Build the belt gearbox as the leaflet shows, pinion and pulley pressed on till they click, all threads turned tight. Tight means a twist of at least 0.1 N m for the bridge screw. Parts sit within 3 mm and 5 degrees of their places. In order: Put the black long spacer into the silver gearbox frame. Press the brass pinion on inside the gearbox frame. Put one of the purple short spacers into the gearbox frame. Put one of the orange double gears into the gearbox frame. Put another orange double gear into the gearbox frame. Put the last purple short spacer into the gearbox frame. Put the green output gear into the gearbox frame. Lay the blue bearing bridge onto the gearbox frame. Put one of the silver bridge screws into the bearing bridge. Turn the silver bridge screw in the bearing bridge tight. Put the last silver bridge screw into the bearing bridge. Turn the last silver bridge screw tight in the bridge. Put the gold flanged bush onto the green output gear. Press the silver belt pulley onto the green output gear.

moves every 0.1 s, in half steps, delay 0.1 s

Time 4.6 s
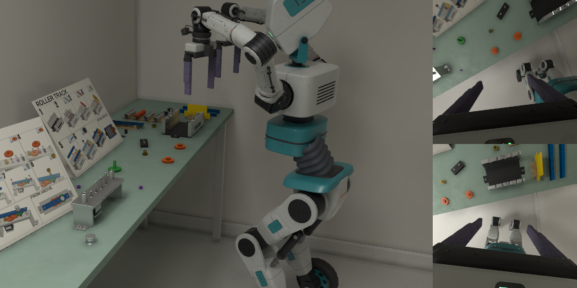C520 R515614783500600500557500582128e576561825 L489613699500600500557500582128e537564644

hold
R500496500 L500496500
R500486500e500486500 L500486500e500486500
R500472500e500470500 L500472500e500470500
R500462500e500460500 L500460500e500460500
R500452500e501458498 L500452500e499458502
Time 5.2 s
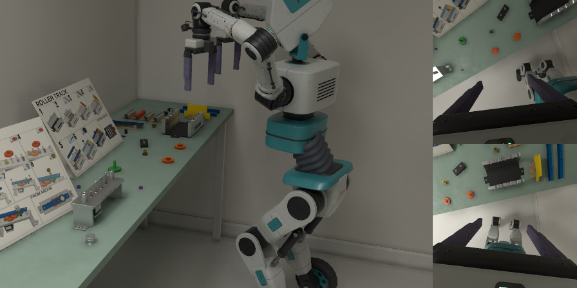C520 R515610783500600500557500582128e576557825 L489608699500600500557500582128e537561644

R500450500e499458497 L500450500e501456503
R500456500e500460500 L500456500e502458501
R500460500e500460500 L500462500e500460500
R500462500e500460500 L500462500e500462500
R500462500e500460500 L500462500e500462500
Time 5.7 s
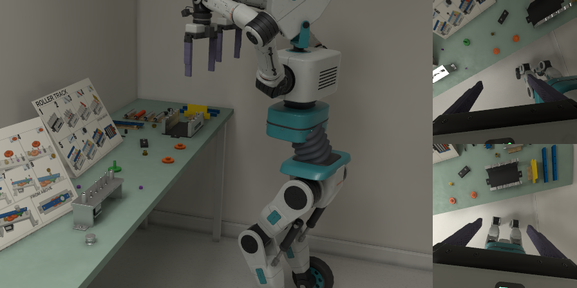C520 R515597783500600500557500582128e576546825 L489596699500600500557500582128e537549644

R500462500e500460500 L500462500e500462500
R500460500e500460500 L500460500e500460500
R500460500e499460502 L500460500e500460500
R500460500e500460500 L500460500e500460500
R500462500e500460500 L500462500e500462500
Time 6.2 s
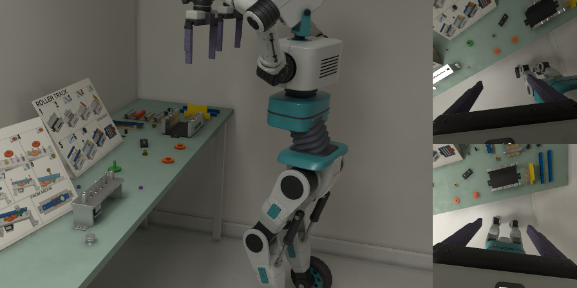C520 R515586783500600500557500582128e576535825 L489584699500600500557500582128e537538644

R500468500e499462502 L500468500e499464497
R500480500e500470506 L500480500e500470496
hold
hold
hold
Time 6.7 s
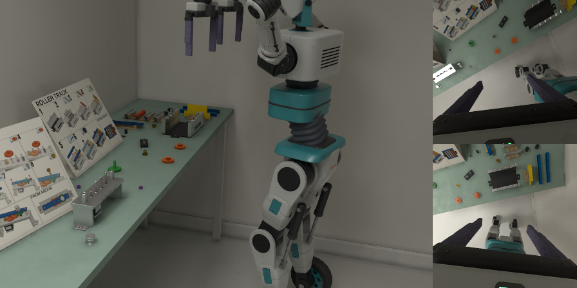C520 R515580783500600500557500582128e575526826 L489579699500600500557500582128e537530644

hold
hold
B500500501
B500500505
B501500512
B502500520
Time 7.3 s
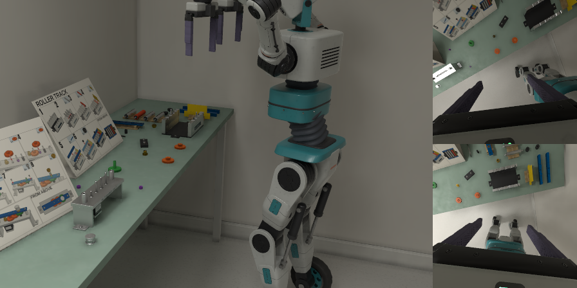C520 R515580783500600500556500583128e575526825 L489579698500600500556500583128e537530643

B502500527
B502500534
L501500498 B502500541
B503500547
R499500497 L501500498 B504500553
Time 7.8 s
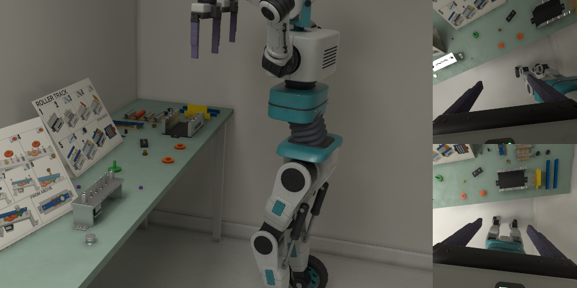C520 R509580774500600500546500589128e564526823 L494579686500600500546500589128e548530638

B504500558
B504501563
B504501568
B505500572
B505500575
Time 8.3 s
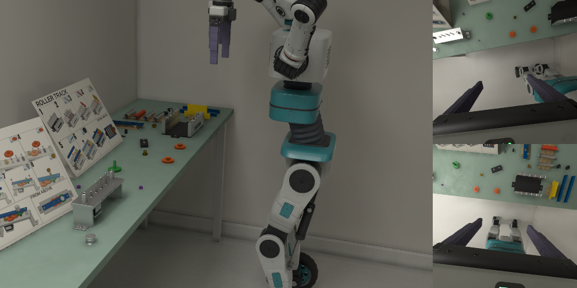C520 R502580753500600500525500597128e544526813 L507579664500600500524500597128e572530630

L502498501 B505500578
B505500579
B505501580
L500500500 B505501581
B505500581
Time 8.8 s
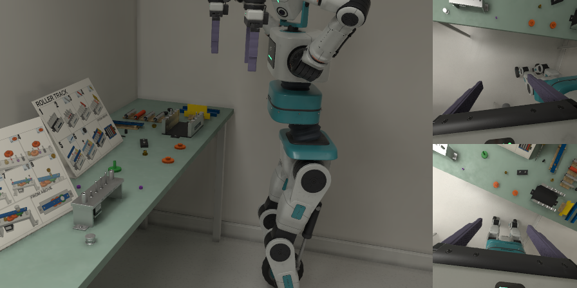C520 R501580725500600500494500600128e523526795 L532578642500600500494500600128e604530628

B505500580
B505500578
B505500576
B505501573
B505501569
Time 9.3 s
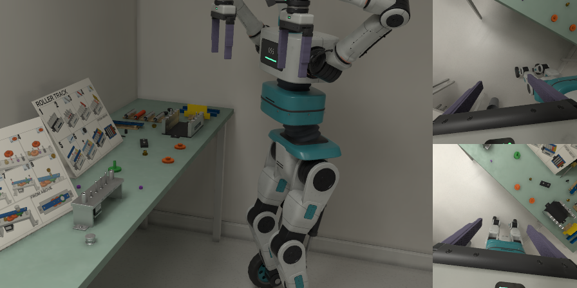C520 R508580697500600500464500593128e507526771 L563579628500600500464500593128e636530637

B504500565
B504500560
B504500555
L498500499 B503500549
B502500543
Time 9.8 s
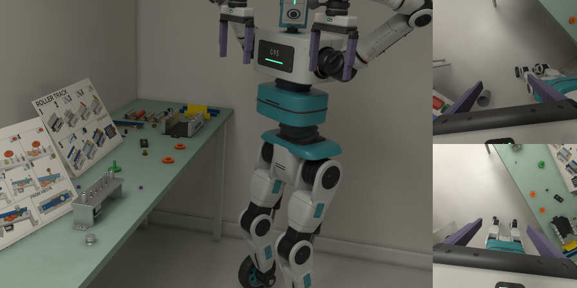C520 R519580677500600500442500582128e500526749 L590578624500600500442500582128e658530650

B502500536
B502500529
B502500522
R497500501 L498500499 B501500515
L497500501 B501500508
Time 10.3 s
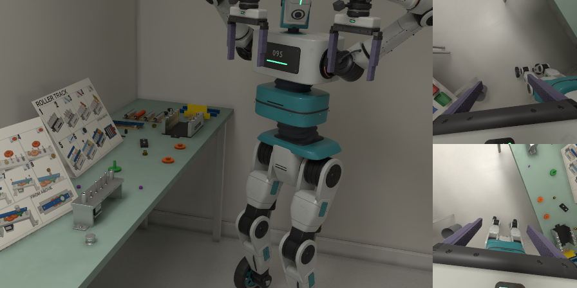C520 R527580668500600500432500573128e499526736 L604579624500600500432500573128e668530659

hold
hold
hold
hold
R483500511500502500460
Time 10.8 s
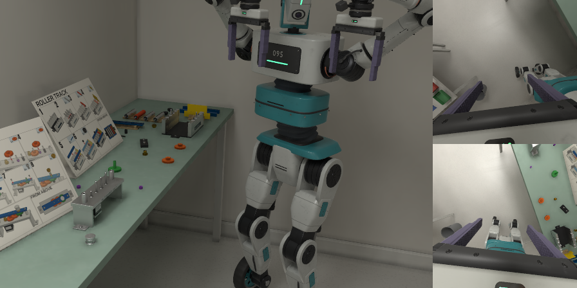C520 R528580667500600500431500572128e499526735 L605579625500600500431500572128e669530660

R463500524500504500460
R438500538500508500460
R420500551500510500500
R413500559500512500500e451504567
R411502558502514501460e459506568
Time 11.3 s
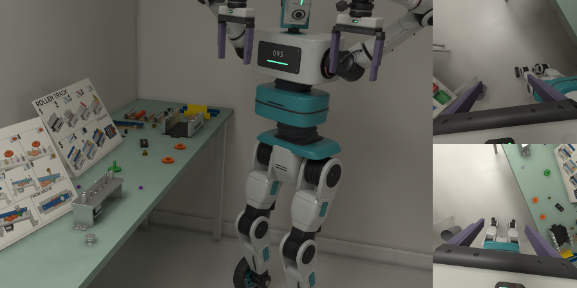C520 R515580675500600499435501576105e489527745 L605579625500600500431500572128e669530660

R411504558502514501460e460512564
R413506559502514501467e462516565
R414510561502514501500e467518564
R414514561502516501500e468522565
R416516562500516500500e471526564
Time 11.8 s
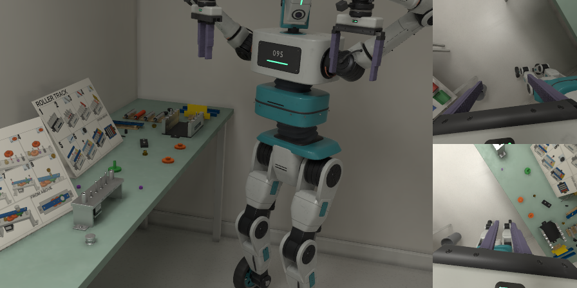C520 R490581692500600500446500584034e478531764 L605579625500600500431500572128e669530660

R418522563502516501500e475528563
R420526563502516501500e479530560
R424528563502518501500e481532559
R425534565502518501500e484534558
R425538565499518502500e488536558
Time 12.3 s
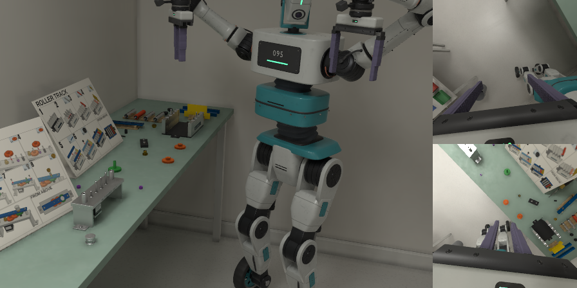C520 R467588709501600500461500592034e471539782 L605579625500600500431500572128e669530660

R430542565499518502500
R432544566502518501500
R436550565502518501500
R439554564502518501500
R442558566502518501500e501538548
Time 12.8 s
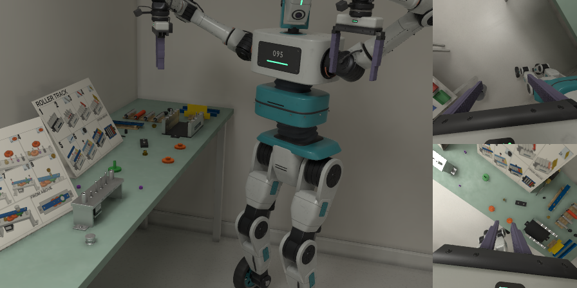C520 R448600727500600500477500597034e468551798 L605579625500600500431500572128e669530660

R444560566499518502500e505540549
R448562563499518502500e506542545
R451568565502518501500e508538540
R454570564502516501500e509540538
R457570563500516500500e509542533
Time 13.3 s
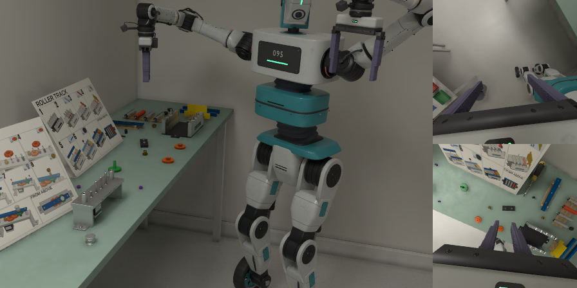C520 R432618746500600500494500600034e469563810 L605579625500600500431500572128e669530660

R457572563499516502500
R457574561501516503500
R459574561502516501500
R459576561500516500500
R460576560499516502500
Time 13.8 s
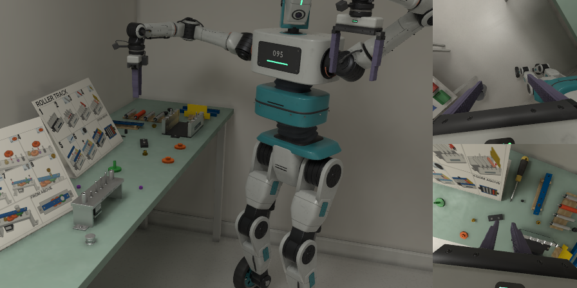C520 R420638763501600500510500600034e471573818 L605579625500600500431500572128e669530660

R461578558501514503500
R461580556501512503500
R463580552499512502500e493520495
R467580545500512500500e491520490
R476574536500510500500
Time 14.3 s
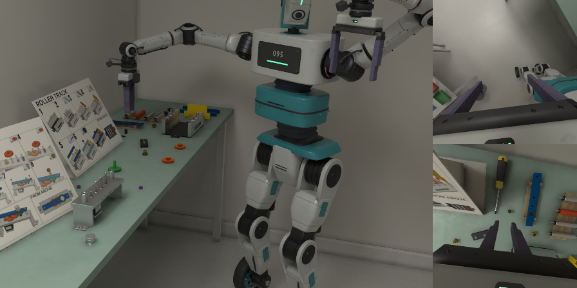C520 R409661779500600500523500597034e471579819 L605579625500600500431500572128e669530660

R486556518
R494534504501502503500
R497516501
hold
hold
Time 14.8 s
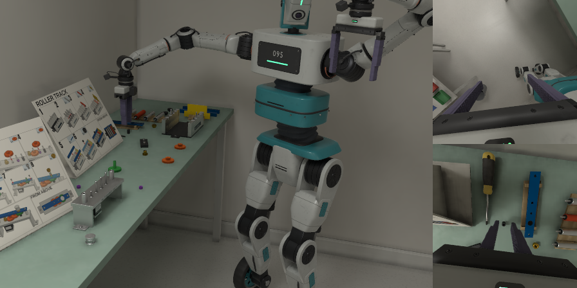C520 R406674784500600500528500596034e469581815 L605579625500600500431500572128e669530660

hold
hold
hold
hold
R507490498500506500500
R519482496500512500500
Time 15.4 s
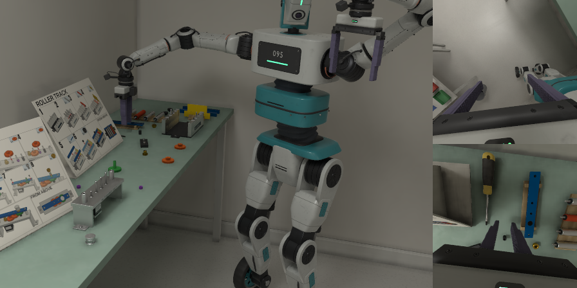C520 R406674784500600500529500596034e469581815 L605579625500600500431500572128e669530660

R542480492498520499500
R559484491498526499500
R559498491500526500500
R550512492500522500500
R530520494501514498500
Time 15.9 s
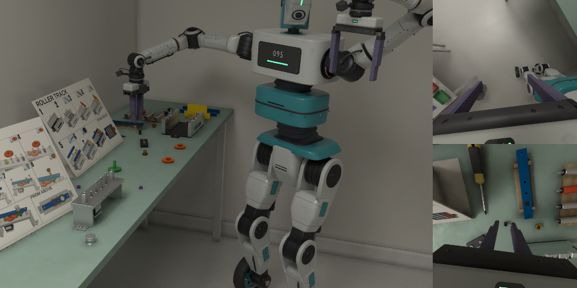C520 R419671782499600500548500588034e476583825 L605579625500600500431500572128e669530660

R509520499499506497500
R500512500
R500504500500500500500
hold
hold
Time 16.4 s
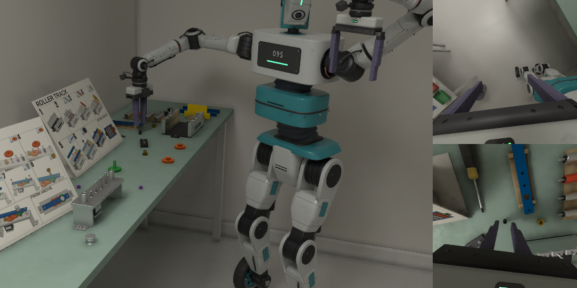C520 R421674782500600500552500585034e477583826 L605579625500600500431500572128e669530660

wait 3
R500514500
R500528500
R499534502
R499534502
R500528500
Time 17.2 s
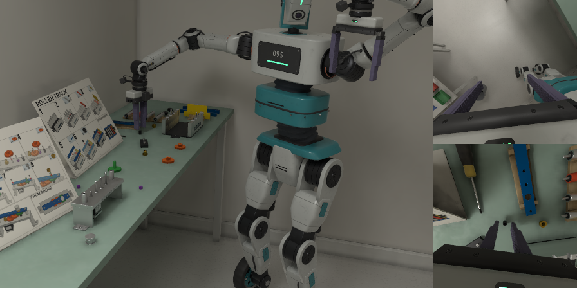C520 R421679782500600500552500585034e476583825 L605579625500600500431500572128e669530660

R500520500
R500512500
R500504500
hold
R500498500500500500466
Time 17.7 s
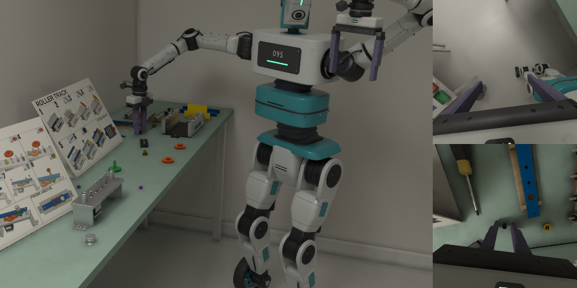C520 R421684782500600500552500585034e474584823 L605579625500600500431500572128e669530660

hold
R500500500
hold
hold
hold
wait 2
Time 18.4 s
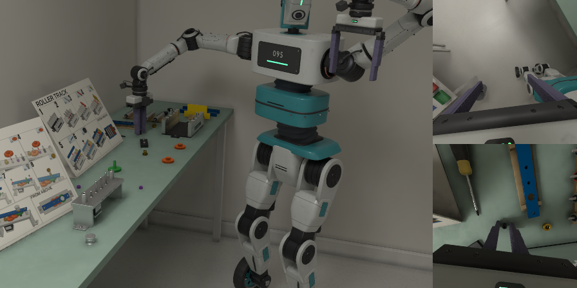C520 R421684782500600500552500585015e474584823 L605579625500600500431500572128e669530660

hold
hold
R500482496
R502464488
R512456458
R518454426
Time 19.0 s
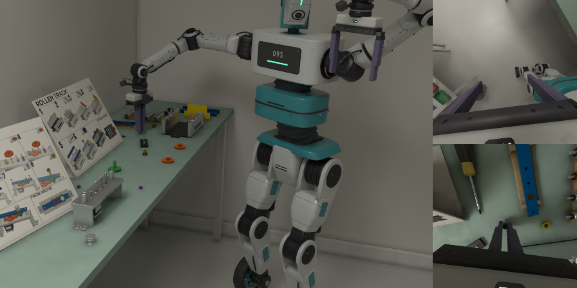C520 R421680781500600500552500585012e475583824 L605579625500600500431500572128e669530660

R520454409500502500500
R521454407
R522454410501502498500
R522454410
R523456408500502500500
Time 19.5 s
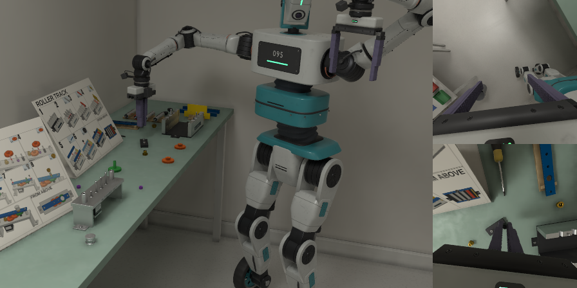C520 R427667757500600500553500584012e469580816 L605579625500600500431500572128e669530660

R523456406
R523454408498502499500
R523454408498502499500
R523456408e479474432
R523456408500502500500e483470427
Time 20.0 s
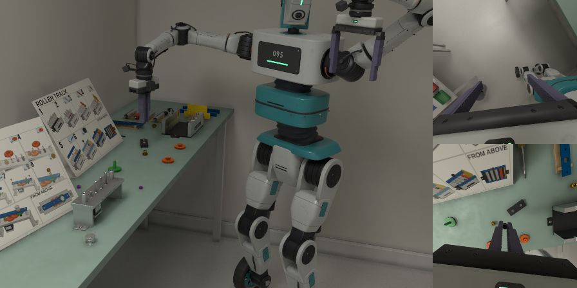C520 R434654731500600500555500583012e462575800 L605579625500600500431500572128e669530660

R521458414e488472427
R517464423
R513474445
R508484469498502499500
R503492486
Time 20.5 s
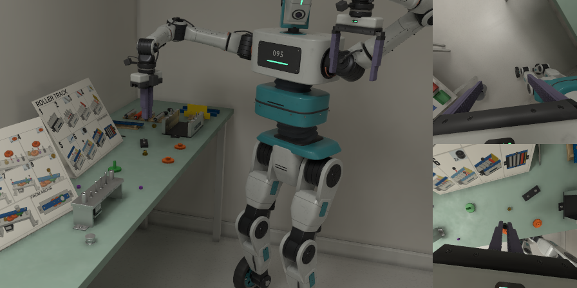C520 R439644710500600501556499583012e459568781 L605579624500600500431500572128e669530660

R500498496
hold
hold
hold
B507500505
B518500514
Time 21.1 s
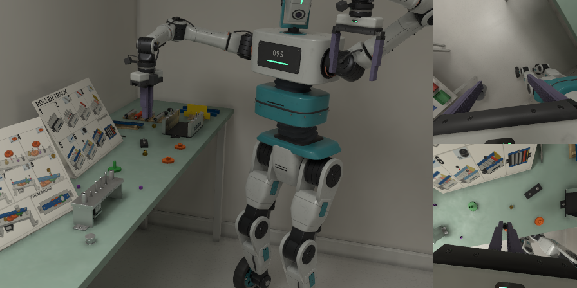C520 R439643708500600500557500582012e459568780 L605579625500600500431500572128e669530660

B531501524
R498504495 B542501532
R500502496 L500502496 B550502538
B556502543
R501500498 B560502547
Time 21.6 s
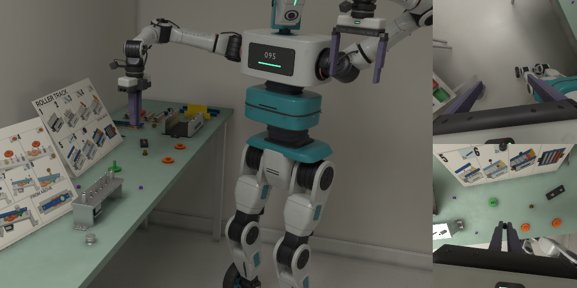C520 R431643680500600500548500588012e443568754 L604579614500600500424500565128e664530656

B562503548
L500500500 B560503546
B555502542
B547502537
B538501530
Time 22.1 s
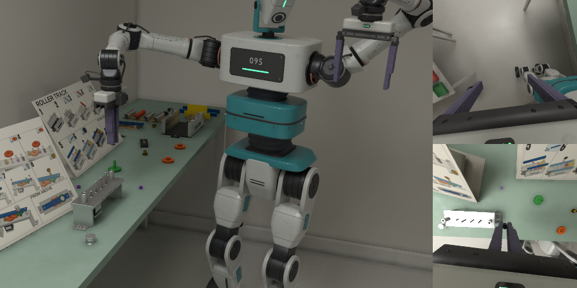C520 R422643628500600500532500595012e421568703 L604579594500600500414500551128e656530646

B528501522
B516500513
R499498504 L499500502
hold
hold
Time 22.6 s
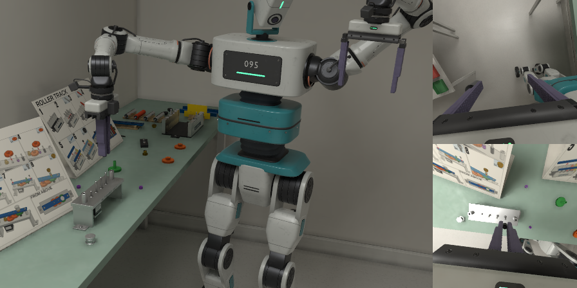C520 R421643607500600500525500597012e415568681 L605579586500600500410500544128e653530641

hold
hold
hold
hold
R501512498
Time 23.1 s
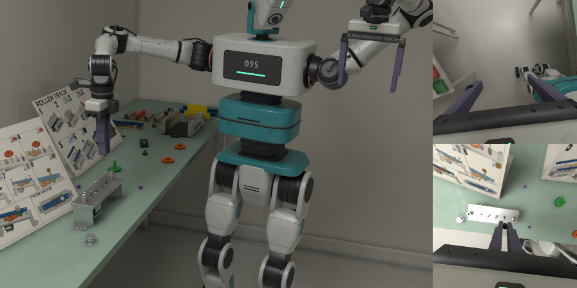C520 R421643608500600500525500597012e415568682 L605579586500600500410500544128e653530642

R501526496
R503540497500498500500
R503548497
R501538498
R498522499
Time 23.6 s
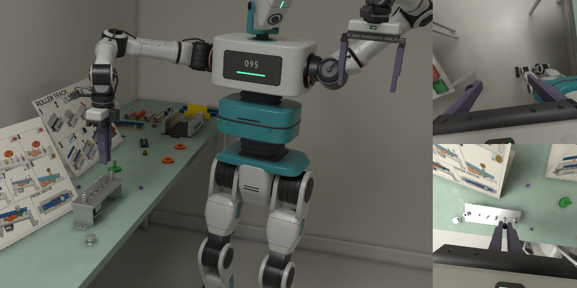C520 R422651607500600500524500597012e415571681 L605579586500600500410500544128e653530642

R500510500
hold
hold
R500500500
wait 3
R500508500
R499516502
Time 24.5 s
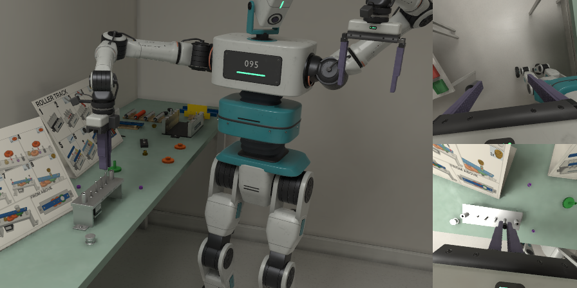C520 R421654607500600500524500597012e415573680 L605579586500600500410500544128e653530641

R499518502
R499514502
R500508500
hold
hold
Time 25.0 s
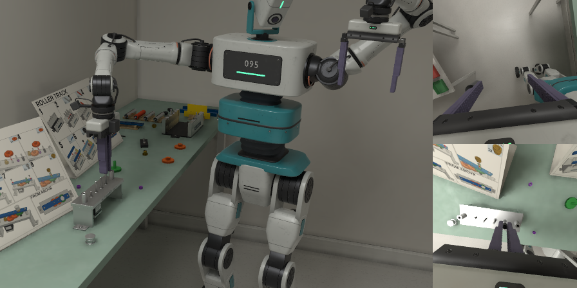C520 R421658607500600500524500597012e415574680 L605579586500600500410500544128e653530641

R500510500
R500522500
R500532500
R500534500
R500526500
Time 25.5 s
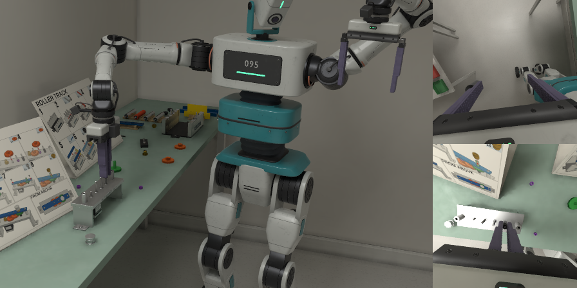C520 R421662607500600500524500597012e415576679 L605579586500600500410500544128e653530642

R500518500
hold
R500502500
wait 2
R500502500500500500510
R500502500500500500508
hold
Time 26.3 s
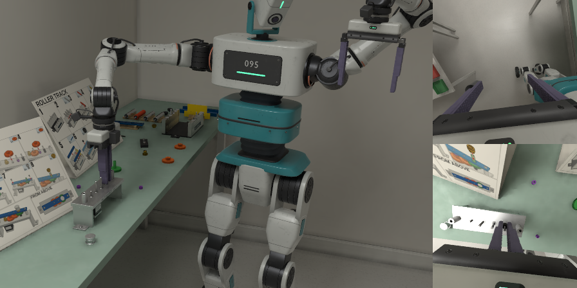C520 R421666607500600500524500597012e415578679 L605579586500600500410500544128e653530641

hold
hold
hold
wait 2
R500482500
R500464500
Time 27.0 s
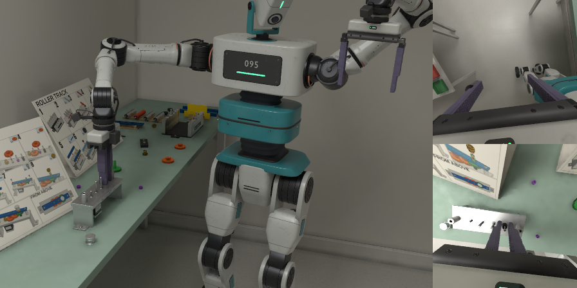C520 R421667607500600500524500597020e415578679 L605579586500600500410500544128e653530642

R500446500e501472503
R500434500
R500426500
R499428502
R499444502
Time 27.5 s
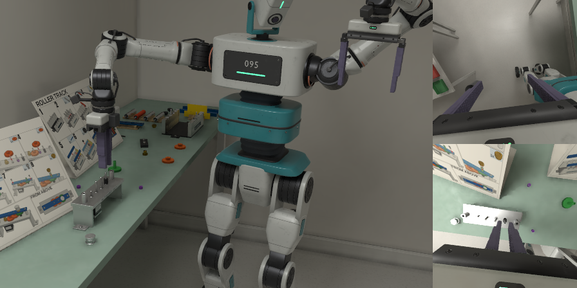C520 R421651607500600499524501597020e415571681 L605579586500600500410500544128e653530642

R500466500
R500486500
hold
hold
hold
B499500496
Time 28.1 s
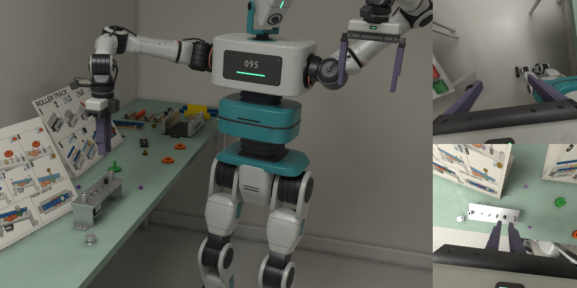C520 R421642607500600500524500597020e415568682 L605579586500600500410500544128e653530642

B499500489
B499500482
B498500475
L498500499 B498500468
R499500502 B498500461
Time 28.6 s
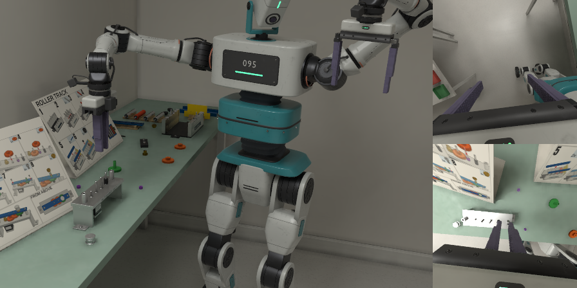C520 R417643616500600500530500595020e415568689 L599579583500600500413500550128e651530637

R499500502 B497500454
L498500499 B497500449
B497500443
B496500438
R499500502 B495501434
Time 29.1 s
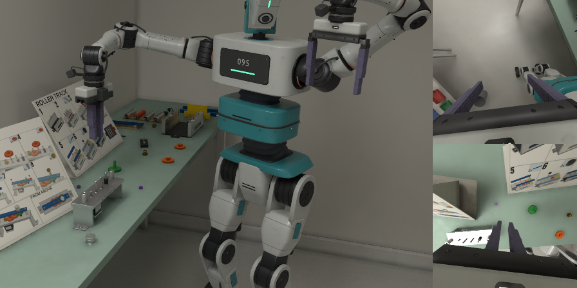C520 R406643645500600500548500588020e418568715 L578579577500600500425500566128e640529620

B495501430
L500500500 B496500426
B496500423
B495500421
B495500420
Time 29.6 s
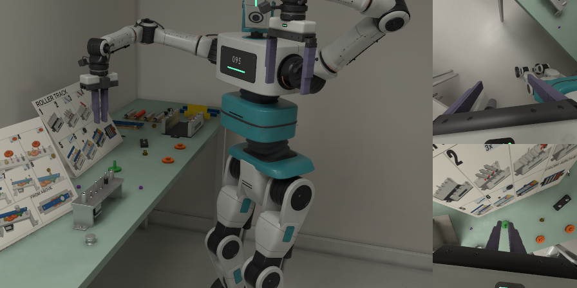C520 R401643689500600500571500570020e432568753 L546579575500600500447500585128e618529599

B495501419
B495501419
B495500420
B495500421
B495500423
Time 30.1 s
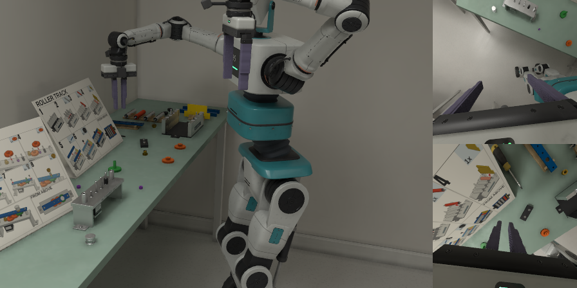C520 R410642737500600500589500545020e460568788 L513579583500600500475500597128e589529584

B495501426
B496501429
B496500432
B496500437
B496500442
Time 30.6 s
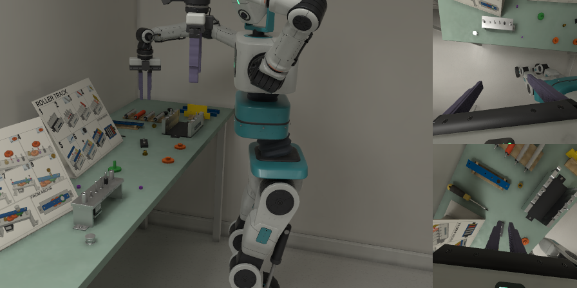C520 R430643776500600500598500518020e493568811 L486579599500600500503500600128e559529578

B497500447
L501500498 B498500453
R498500499 B498500460
B498500467
B498500473
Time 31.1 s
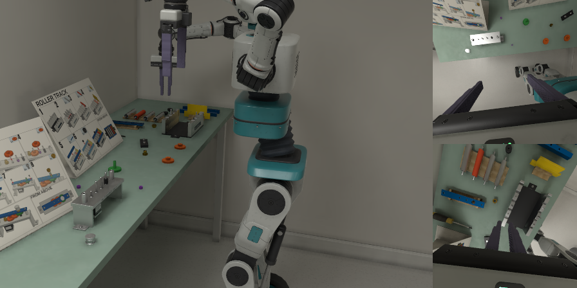C520 R449643797500600500600500500020e519568820 L472579613500600500522500598128e538529580

L501500498 B498500480
R498500499 B499500488
R499500497 L501500498 B500500495
hold
hold
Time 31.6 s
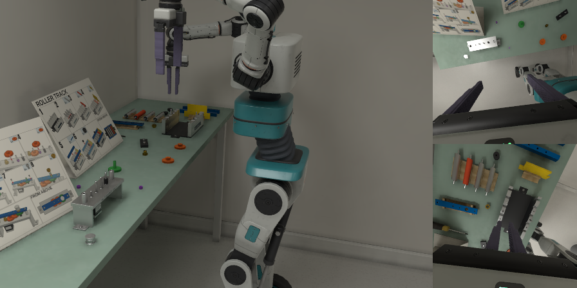C520 R455642802500600500600500494020e528568822 L468579618500600500527500596128e532530581

hold
hold
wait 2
Le495506496
hold
hold
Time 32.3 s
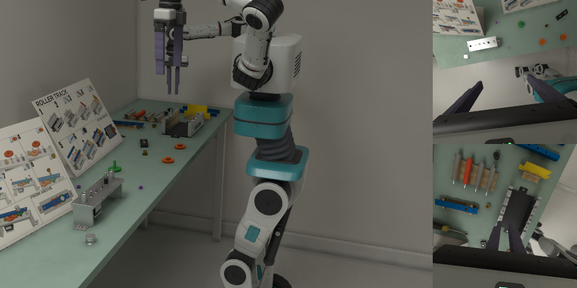C520 R455643802500600500600500494020e527568822 L468579618500600500527500596128e531530581

hold
hold
Le494506493
hold
Le492508493
hold
